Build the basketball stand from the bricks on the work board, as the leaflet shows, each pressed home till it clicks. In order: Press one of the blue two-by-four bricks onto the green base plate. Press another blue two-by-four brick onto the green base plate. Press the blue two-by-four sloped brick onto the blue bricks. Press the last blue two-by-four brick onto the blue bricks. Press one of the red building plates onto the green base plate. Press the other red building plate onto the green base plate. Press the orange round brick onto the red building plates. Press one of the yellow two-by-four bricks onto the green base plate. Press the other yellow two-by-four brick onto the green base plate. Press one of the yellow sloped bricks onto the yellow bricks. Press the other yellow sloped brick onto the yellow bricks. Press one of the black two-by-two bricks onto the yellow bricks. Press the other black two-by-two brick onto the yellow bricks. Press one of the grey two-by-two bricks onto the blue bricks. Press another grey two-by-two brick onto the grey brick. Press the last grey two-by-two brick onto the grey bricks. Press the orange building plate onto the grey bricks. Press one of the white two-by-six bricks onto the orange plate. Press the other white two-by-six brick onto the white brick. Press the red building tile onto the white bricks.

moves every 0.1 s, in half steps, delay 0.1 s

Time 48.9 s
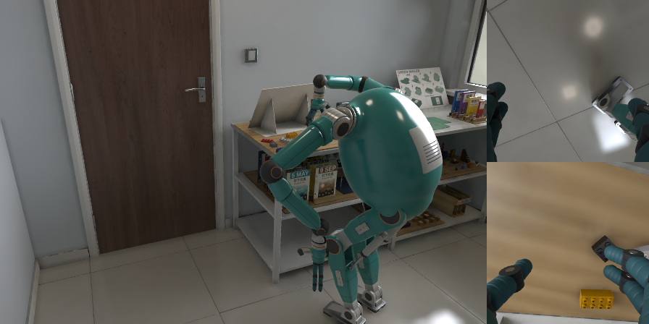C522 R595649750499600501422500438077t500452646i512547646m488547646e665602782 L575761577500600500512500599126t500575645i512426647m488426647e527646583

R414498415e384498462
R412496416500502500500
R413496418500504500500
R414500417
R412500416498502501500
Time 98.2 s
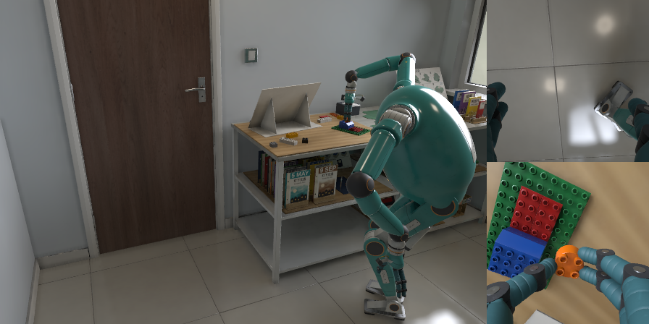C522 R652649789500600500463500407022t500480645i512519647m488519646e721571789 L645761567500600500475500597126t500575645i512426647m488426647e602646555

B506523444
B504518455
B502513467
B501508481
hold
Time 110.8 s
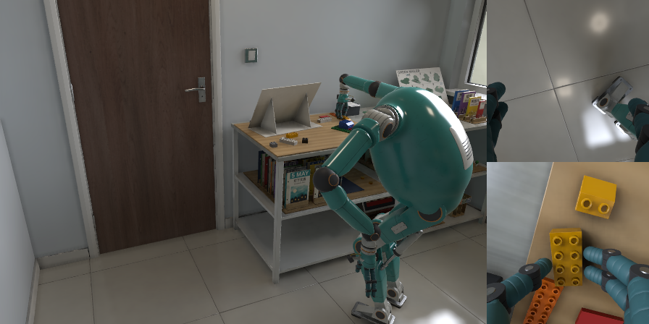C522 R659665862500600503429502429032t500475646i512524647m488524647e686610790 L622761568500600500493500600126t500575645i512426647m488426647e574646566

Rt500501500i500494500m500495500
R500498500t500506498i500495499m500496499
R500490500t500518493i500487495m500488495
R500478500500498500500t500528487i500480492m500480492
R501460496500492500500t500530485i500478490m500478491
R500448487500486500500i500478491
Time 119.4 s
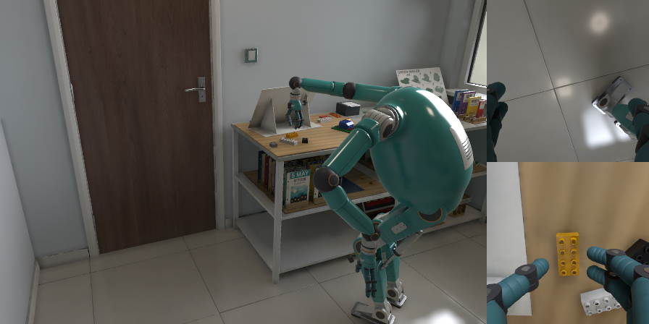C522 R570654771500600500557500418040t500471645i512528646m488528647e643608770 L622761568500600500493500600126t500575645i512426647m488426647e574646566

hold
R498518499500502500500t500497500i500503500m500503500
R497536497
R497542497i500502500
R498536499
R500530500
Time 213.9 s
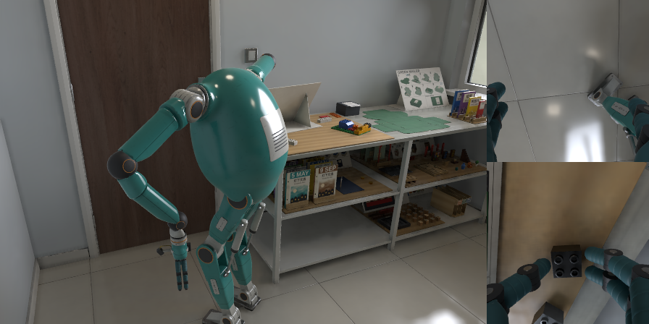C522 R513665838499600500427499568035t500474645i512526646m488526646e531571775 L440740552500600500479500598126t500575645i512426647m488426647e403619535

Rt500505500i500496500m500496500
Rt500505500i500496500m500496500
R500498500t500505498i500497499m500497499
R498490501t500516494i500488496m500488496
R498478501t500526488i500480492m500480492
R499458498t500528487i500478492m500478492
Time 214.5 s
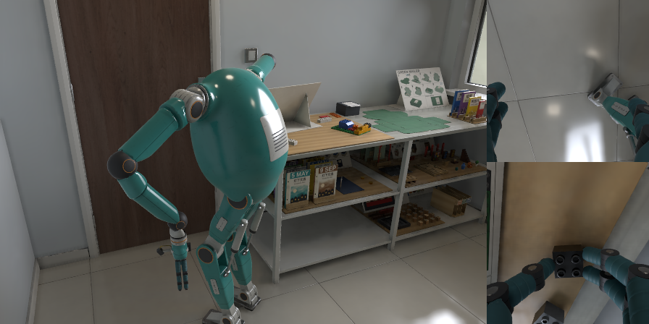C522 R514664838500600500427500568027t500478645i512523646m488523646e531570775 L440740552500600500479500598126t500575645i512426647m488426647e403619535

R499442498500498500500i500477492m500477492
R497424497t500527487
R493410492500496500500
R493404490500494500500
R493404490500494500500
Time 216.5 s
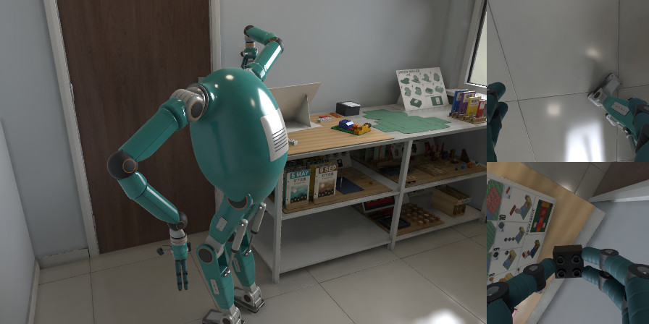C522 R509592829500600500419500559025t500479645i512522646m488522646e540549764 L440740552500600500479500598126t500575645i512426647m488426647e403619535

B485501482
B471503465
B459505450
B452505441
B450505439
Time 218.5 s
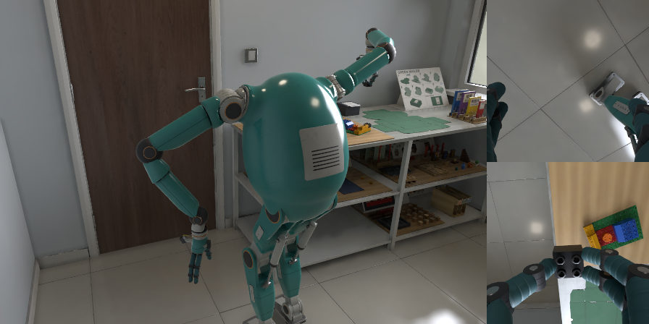C522 R665592760499600500463500593025t500479645i512522646m488522646e654549689 L458739562500600500534500594126t500575645i512426647m488426647e417619566

hold
hold
hold
hold
hold
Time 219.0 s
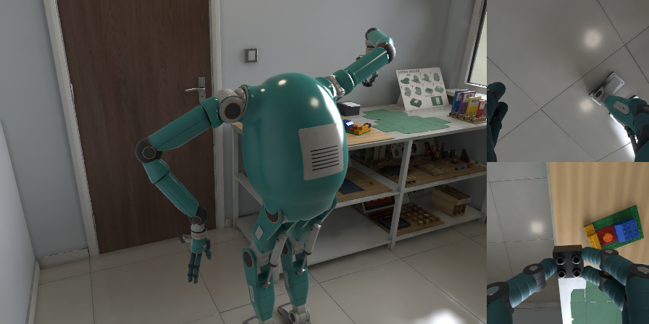C522 R663592761500600500462500593025t500479645i512522646m488522646e654549689 L457740563500600500534500594126t500575645i512426647m488426647e417619567

hold
R499514504500498500500
R498530509500494500500
R496550516500492500500
R496568520501488502500
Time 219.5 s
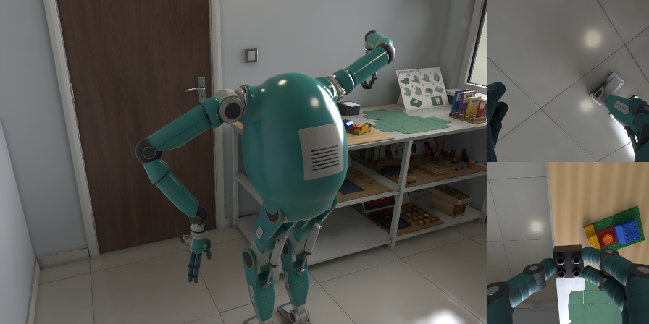C522 R663597762500600500460500592025t500479645i512522646m488522646e654550689 L457740563500600500534500594126t500575645i512426647m488426647e417619567

R497582524501486502500
R496588528501484502500
R496592528501484502500
R496594528502484501500
R496592528502484501500
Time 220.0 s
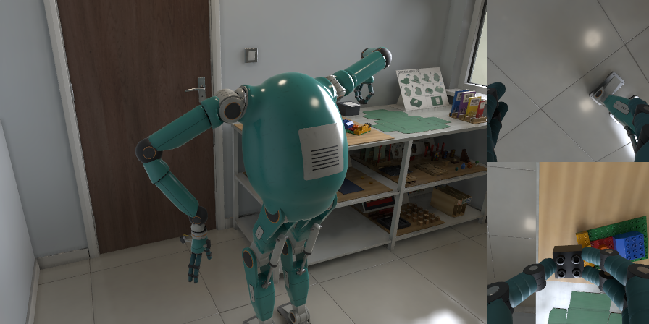C522 R662620769498600500448499585025t500479645i512522646m488522646e653556695 L457740563500600500534500594126t500575645i512426647m488426647e417619567

R495592526502484499500
R494594527500484500500
R495590525501486502500
R498582520502488501500
R500568513502488499500
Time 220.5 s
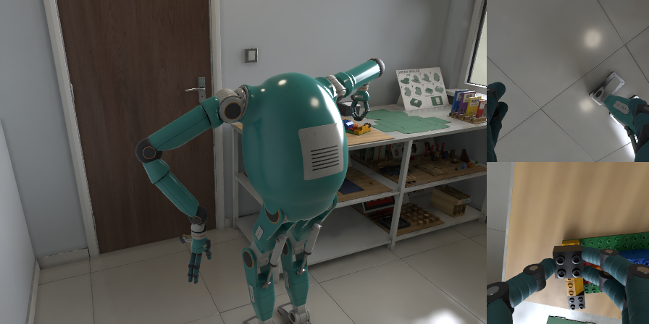C522 R661645777497600501436498577025t500479645i512522646m488522646e650568705 L457740563500600500534500594126t500575645i512426647m488426647e417619567

R500550506
R499532502
R500516500t500526488i500477491m500477491
hold
hold
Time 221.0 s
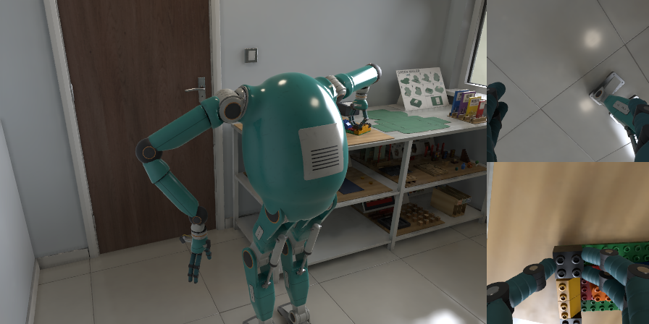C522 R661655778498600501433498574025t500479645i512522646m488522646e649575708 L457740563500600500534500594126t500575645i512426647m488426647e417619567

hold
R506506507
R514512511502498499500
R511510509
R508506506
R505506503
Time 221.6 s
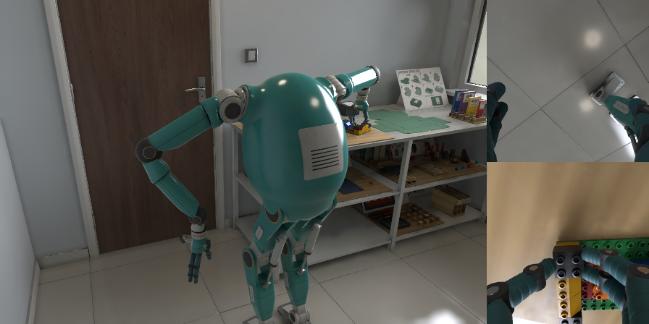C522 R663657780498600502432497574025t500479645i512522646m488522646e648577709 L457740563500600500534500594126t500575645i512426647m488426647e417619567

R502508501
hold
hold
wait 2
R500506500
R500512500499500498500
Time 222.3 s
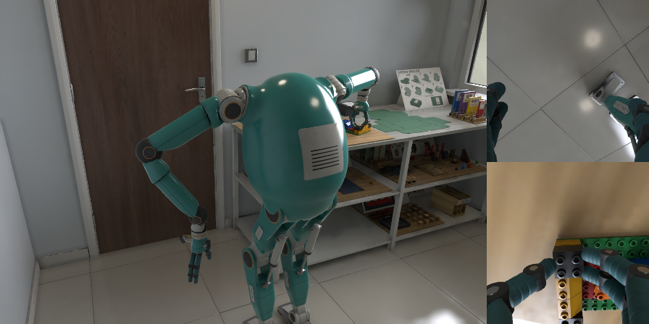C522 R664658780498600502433497574025t500479645i512522646m488522646e647579710 L457740563500600500534500594126t500575645i512426647m488426647e417619567

R500516500
R500520500
R500522500
R500522500
hold
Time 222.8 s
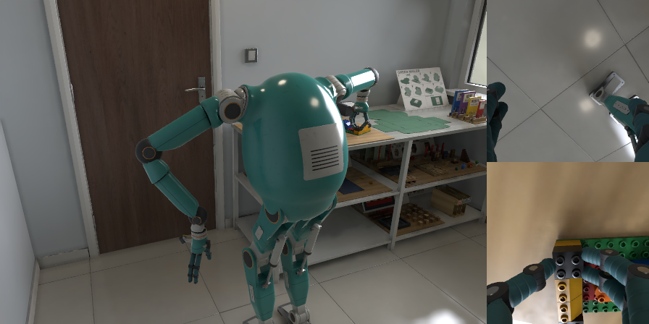C522 R664659780499600502433498574025t500479645i512521646m488521646e647580710 L457740562500600500534500594126t500575645i512426647m488426647e417619567

Rt500527487i500478492m500478492
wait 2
R500514500t500514495i500489497m500489497
R500508500t500500501i500499500m500499500
R500504500t500499500i500501500m500501500
R500500500t500498500i500502500m500503500
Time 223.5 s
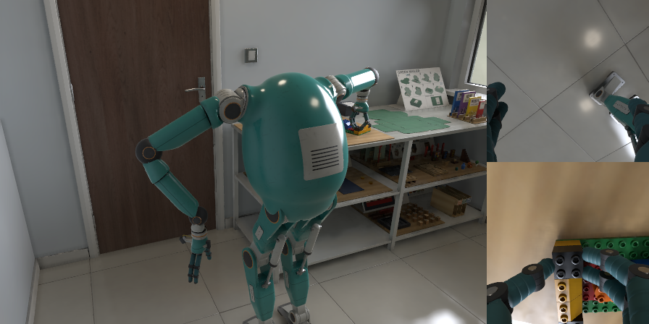C522 R663659781499600502433498574028t500477645i512522646m488522646e647579710 L457740562500600500534500594126t500575645i512426647m488426647e417619567

R500492500t500497499i500503500m500504500
R500482500t500493500i500507500m500507500
R500464500498498501500t500493500
R499446498498494501500
R498426494500488500500
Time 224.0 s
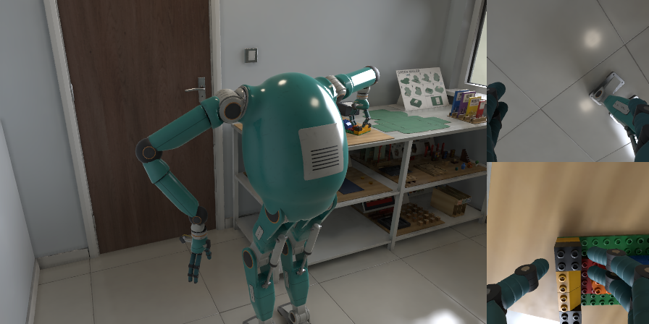C522 R663653780499600501432498573042t500470645i512529646m488529646e648577710 L457740563500600500534500594126t500575645i512426647m488426647e417619567

R496410487500482500500
R493398483500480500500
R493396483499478498500
R493394483498478499500t500499501
R492394481498478501500
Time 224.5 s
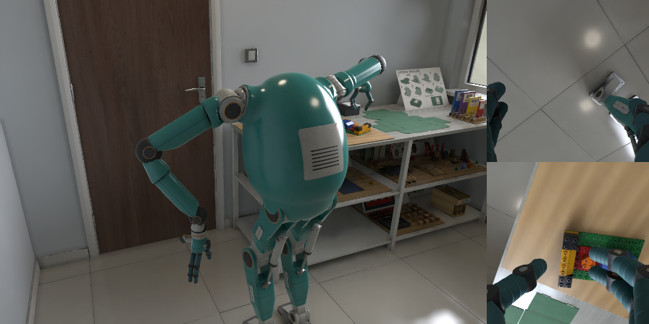C522 R662627776500600501420499559045t500469645i512530646m488530646e651564703 L457740563500600500534500594126t500575645i512426647m488426647e417619567

R492394480498478501500
R494396481498478501500
R493406483498480501500
R493420485500482500500
R495440489499486498500
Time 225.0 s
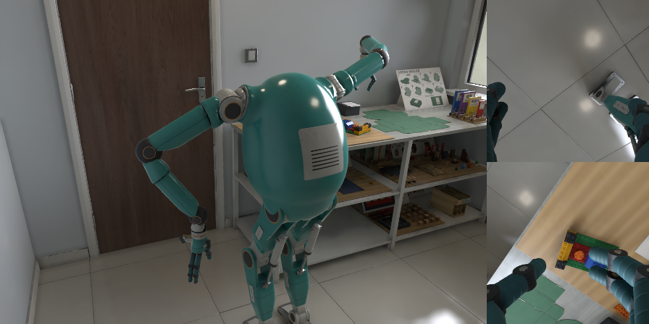C522 R660600771500600501409499542046t500468646i512530646m488530646e652557698 L457740563500600500534500594126t500575645i512426647m488426647e417619567

R498458492498492499500
R497480497498496501500
hold
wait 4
R501502502
hold
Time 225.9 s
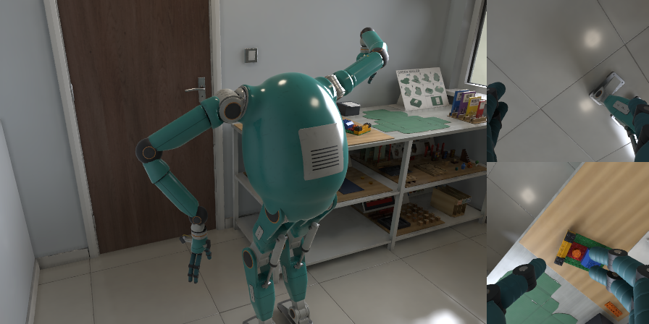C522 R659592769500600500407500537046t500468646i512530646m488530646e651556699 L457740563500600500534500594126t500575645i512426647m488426647e417619567

hold
hold
B502502502
B508507506
B516514511
B525521517
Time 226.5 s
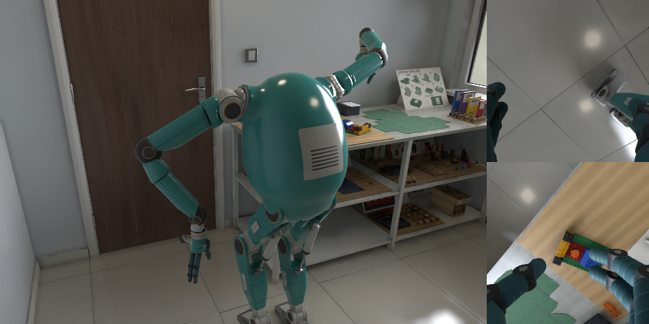C522 R657592770500600500407500536046t500468646i512530646m488530646e649556700 L456739562500600500534500594126t500575645i512426647m488426647e416619566

B531527522
B535531525
B537534527
B538534527
B536532526
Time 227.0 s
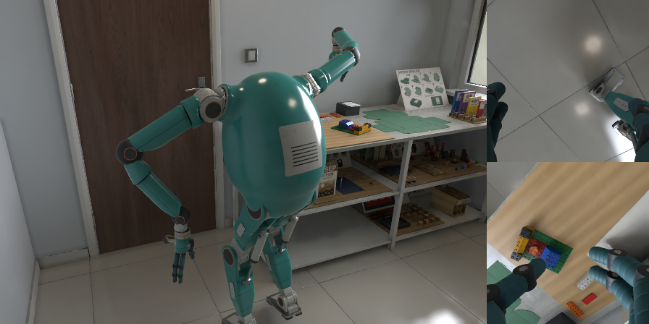C522 R622592787500600500404500528046t500468646i512530646m488530646e620556716 L439740562500600500526500597126t500575645i512426647m488426647e399619563

B532528523
B526523519
B519516514
B511509508
B506503505
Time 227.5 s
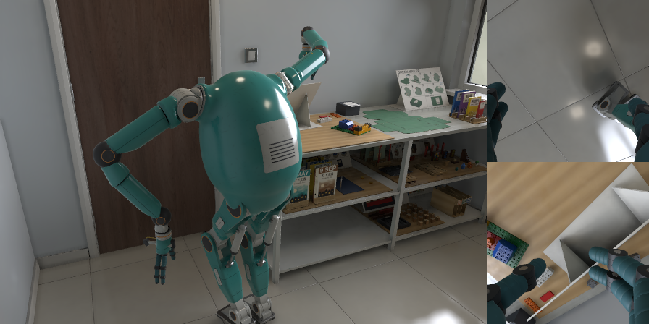C522 R586592799500600500402500520046t500468646i512530646m488530646e591556729 L423740561501600500518500598126t500575645i512426647m488426647e383619558

B512499510
B527498521
B543499532
B552499539
B554499540
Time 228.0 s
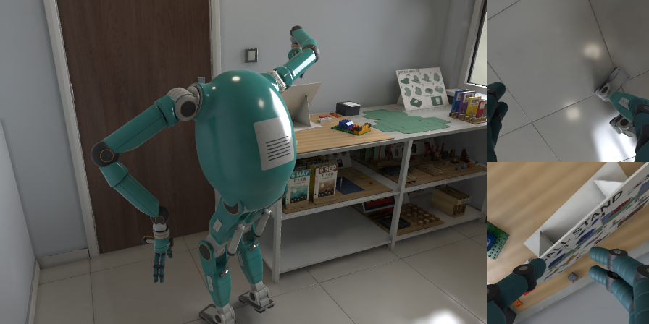C522 R569592813500600501401500514046t500468646i512530646m488530646e576556743 L420740565500600501511499599126t500575645i512426647m488426647e380619560

B550499537
B539499530
B524499519
hold
hold
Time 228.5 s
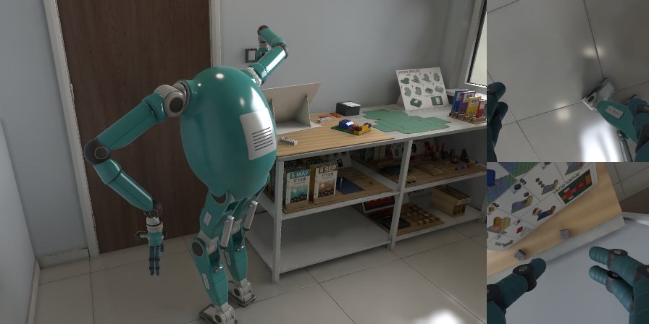C522 R528593839501600500400501502046t500468646i512530646m488530646e546556770 L412740575501600500499500600126t500575645i512426647m488426647e374619564

R509514495 B500500500
R506536505500498500500 L500500500
R500564515500494500500
R508582514502494501500
R517592509502494501500
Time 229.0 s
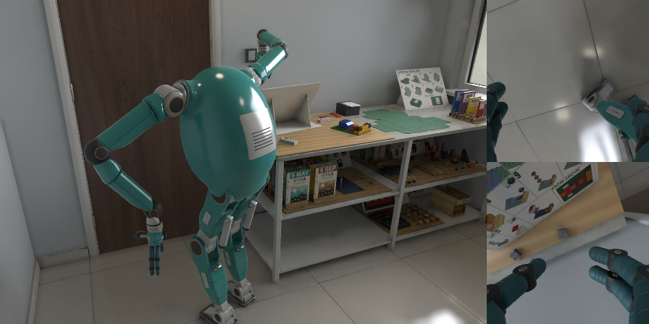C522 R529600841500600500400500499046t500468646i512530646m488530646e547556770 L412740574500600500499500600126t500575645i512426647m488426647e374619564

R516604512502492501500
R512610517502492501500
R513610517503492503500
R515608514503492503500
R514606512502494501500
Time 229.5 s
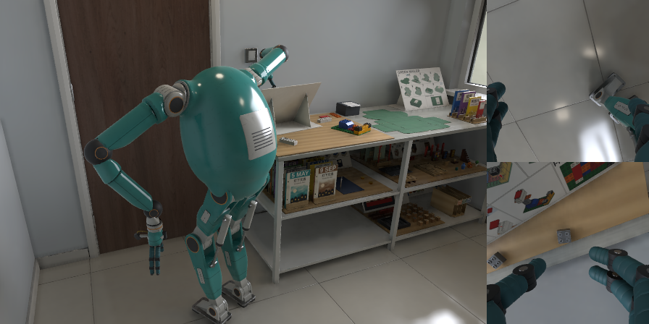C522 R533628845499600502400499493046t500468646i512530646m488530646e547560771 L412740574500600500499500600126t500575645i512426647m488426647e374619564

R510598512502494501500
R507584510502494501500
R506564505
R502546499
R499522498
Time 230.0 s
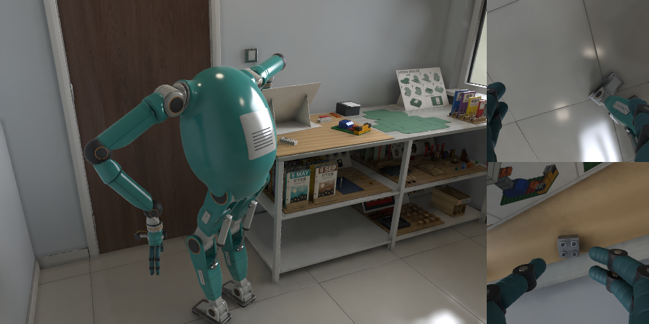C522 R535653848498600504401498488046t500468646i512530646m488530646e544571775 L413740574500600500499500600126t500575645i512426647m488426647e374619564

hold
hold
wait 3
R500498500
hold
hold
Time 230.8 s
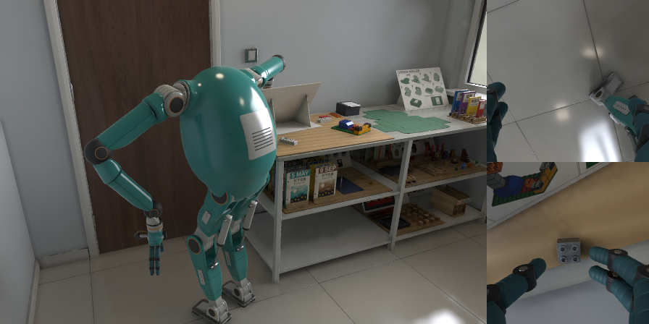C522 R535655848498600504401498488046t500468646i512530646m488530646e544572776 L413740574500600500499500600126t500575645i512426647m488426647e374619564

hold
R497514505500498500500
R493530506499498498500
R495536504
R499534502
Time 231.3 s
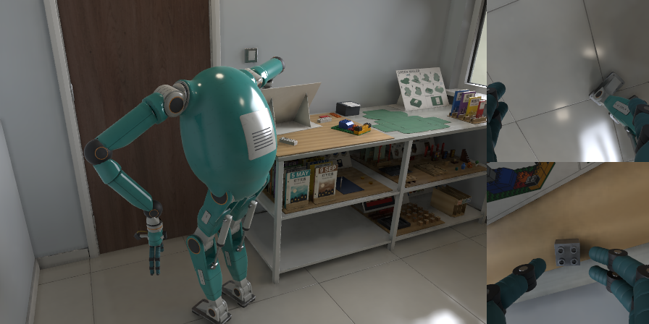C522 R534659849498600504401499487046t500468646i512530646m488530646e543575777 L413740574500600500499500600126t500575645i512426647m488426647e374619564

R502526499
R500518500
hold
hold
R502500499
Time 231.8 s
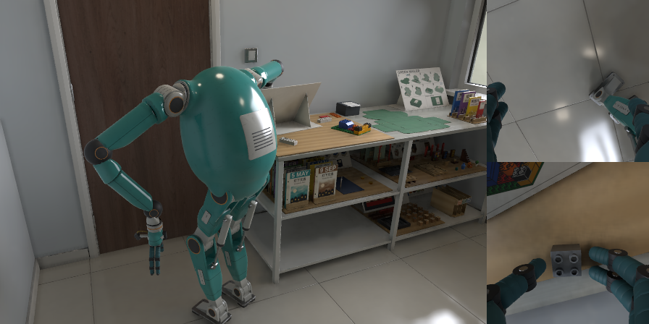C522 R534664849499600504401499487046t500468646i512530646m488530646e542579778 L413740574500600500499500600126t500575645i512426647m488426647e374619564

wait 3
Rt500506500i500496501m500496501
hold
Rt500506499i500495500m500495500
Rt500506500i500494500m500494500
Rt500505500i500494500m500494500
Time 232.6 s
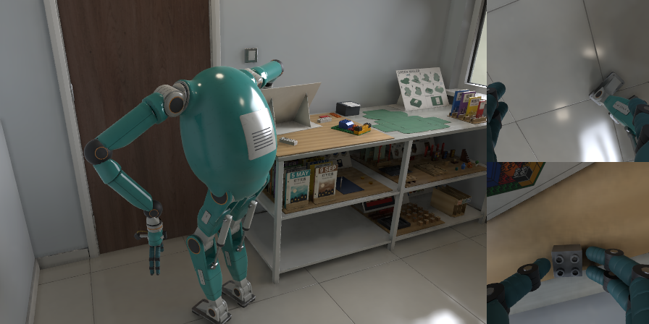C522 R535665849499600504401499487036t500473646i512527647m488527647e542579778 L413740574500600500499500600126t500575645i512426647m488426647e374619564

Rt500505500i500495500m500495500
Rt500501500i500499500m500499500
Rt500512496i500491497m500491497
R500490500t500522491i500483494m500483494
R500476500t500530486i500477491m500477491
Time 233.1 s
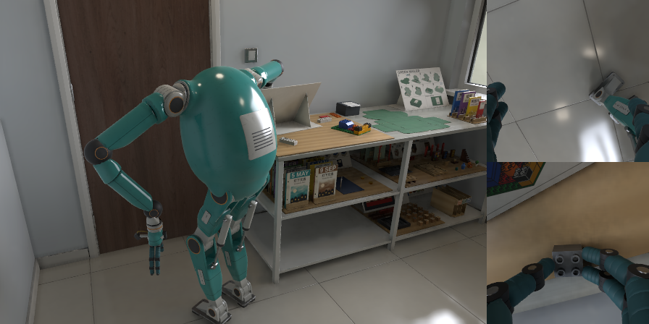C522 R535664849499600504401499487027t500478645i512522647m488522647e542579778 L413740574500600500499500600126t500575645i512426647m488426647e374619564

R500456500t500528486
R499436498500502500500t500528486i500476491m500476491
R496416495498506501500
R495404491498508501500
R495396491498510501500
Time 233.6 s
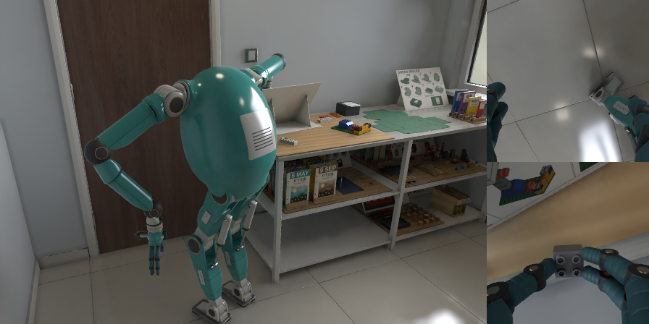C522 R534648848498600503401499490025t500480645i512522646m488522646e544571775 L413740574500600500499500600126t500575645i512426647m488426647e374619564

R497394489498510499500
R497396489498508499500
R495396489498508501500
R495398489498510501500
R497398489498510499500
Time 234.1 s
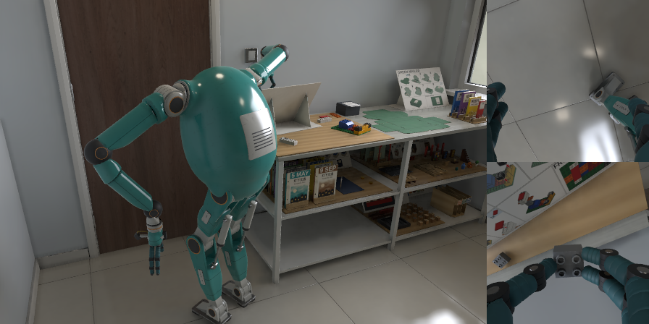C522 R533619844499600502400499498025t500480645i512522646m488522646e547559770 L413740574500600500499500600126t500575645i512426647m488426647e374619564

R496396487498510499500
R494398487498510499500
R495410489498508499500
R496428493498506501500
R496446495500504500500
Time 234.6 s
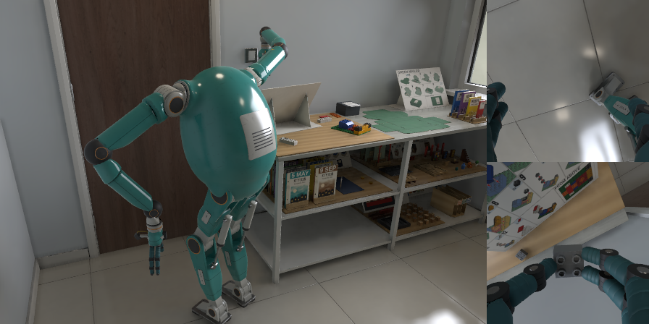C522 R532592840499600501400499507025t500480645i512522647m488522646e546556770 L413740574500600500499500600126t500575645i512426647m488426647e374619564

R496464495
R499482498499502498500
R500496500
hold
hold
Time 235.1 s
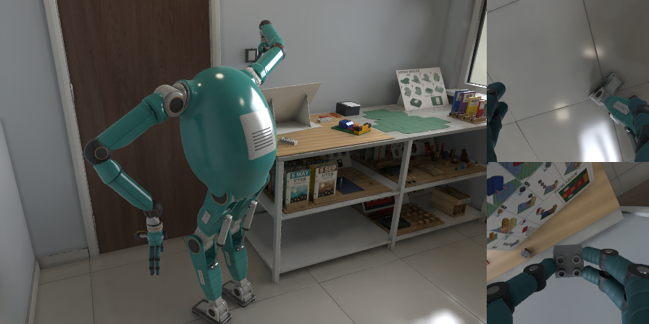C522 R532586839500600500400500509025t500480645i512522647m488522646e543558772 L413740574500600500499500600126t500575645i512426647m488426647e374619564

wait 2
B497500500
B488499499
B475497497
B462496496
B451495495
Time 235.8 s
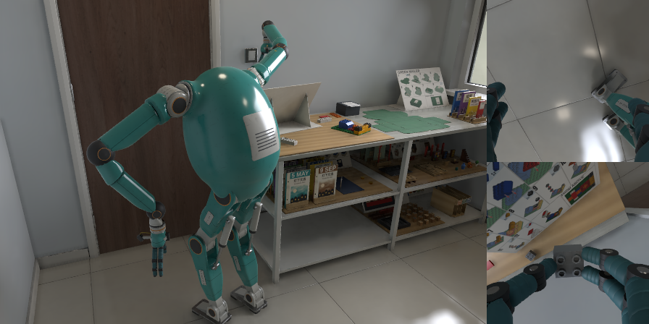C522 R538586836500600500400500509025t500480645i512522647m488522646e548558769 L418740571501600500500500600126t500575645i512426647m488426647e377619562

B444494494
B440494494
B439494494
B441494494
B445494494
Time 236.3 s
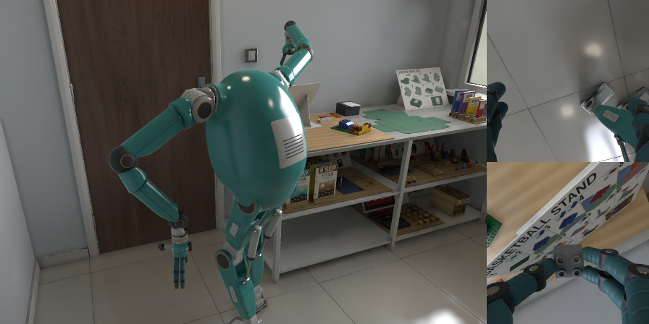C522 R569586815500600500401500511025t500480645i512522647m488522646e576558750 L442740554500600500502500600126t500575645i512426647m488426647e401619546

B452495495
B462496496
B474497497
B487498499
B495498500
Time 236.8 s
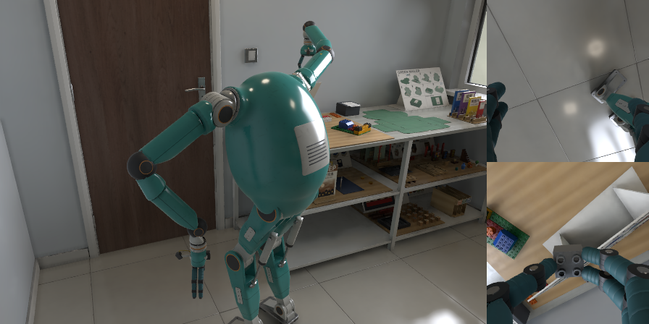C522 R590585801500600501401500513025t500480645i512522647m488522646e597558735 L459740542500600501503499600126t500575645i512426647m488426647e419619534

B496494499
B490488498
B483481497
B478476496
B474472496
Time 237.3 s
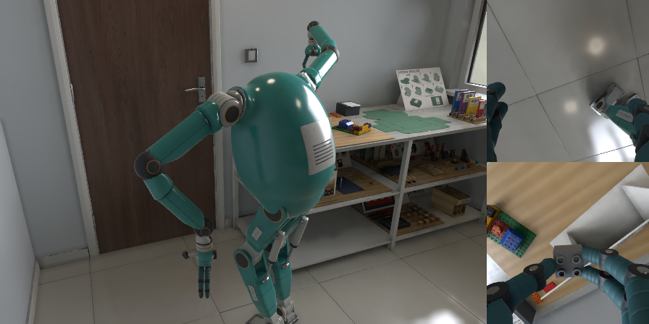C522 R599586802500600500401500514025t500480645i512522647m488522646e605558734 L466740543500600500504500600126t500575645i512426647m488426647e425619535

B471468496
B470466495
B469465494
B470466495
Rt500527487i500476490m500476490 B471468495
